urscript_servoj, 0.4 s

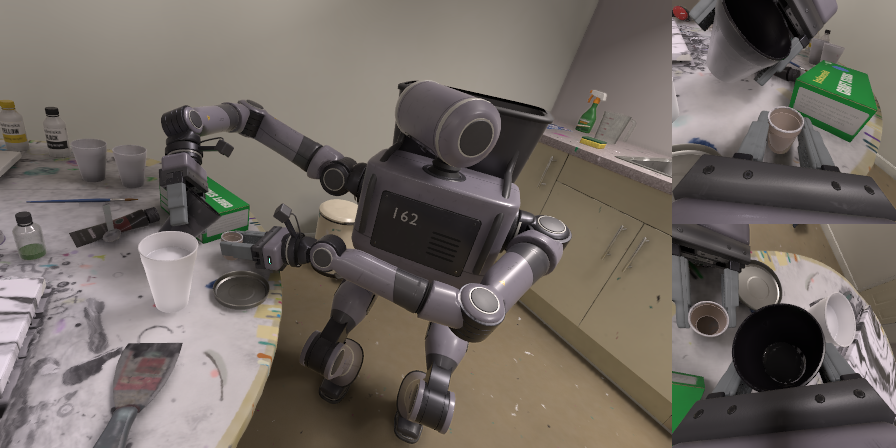R joints 5 106 5 101 -44 59 -105, 449 -389 848, 49 53 -69, 75 14 65, 71. L joints 76 -17 -83 72 -118 20 12, 374 -344 786, 11 -97 -23, -99 -11 1, 39. Torso joints 91. Camera 918 54 1218, -84 -28 -47, -40 90 16
servoj([0.0877, 1.8427, 0.0809, 1.7570, -0.7670, 1.0369, -1.8342]) # right
rq_move(61) # right
servoj([1.3234, -0.3037, -1.4416, 1.2572, -2.0597, 0.3521, 0.2124]) # left
rq_move(148) # left
set_torso([0.091])

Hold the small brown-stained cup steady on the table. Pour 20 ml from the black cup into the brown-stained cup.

servoj([-0.0532, 1.9345, 0.1871, 1.7767, -0.8098, 1.0667, -2.0145]) # right
rq_move(64) # right
rq_move(152) # left
